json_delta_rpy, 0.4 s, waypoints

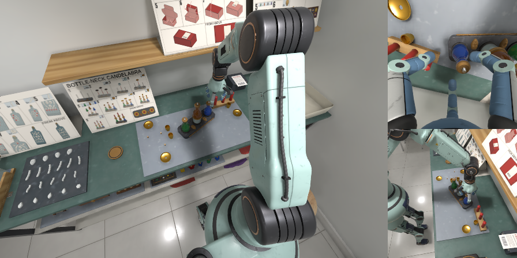R 541 -124 160, 1 0 -100, 16 99 1, 70, tips 0 -43 147, 37 21 147, -37 22 147. Base. Head -20 57. Camera 35 186 746, 51 -19 -84, -35 -94 0

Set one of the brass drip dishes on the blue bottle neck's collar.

{"arm": {"position": {"x": -19.3, "y": -85.6, "z": -19.7}, "rotation": {"roll": -0.2, "pitch": 0.4, "yaw": -10.3}, "grip": 0.50, "thumb": {"thumb_x": 0.0, "thumb_y": 0.2, "thumb_z": 0.1}, "index": {"index_x": 0.5, "index_y": 0.4, "index_z": -0.1}, "middle": {"middle_x": -0.4, "middle_y": 0.4, "middle_z": -0.1}}, "base": {"forward": 0.2, "left": -0.3, "turn_left": 0.0}}
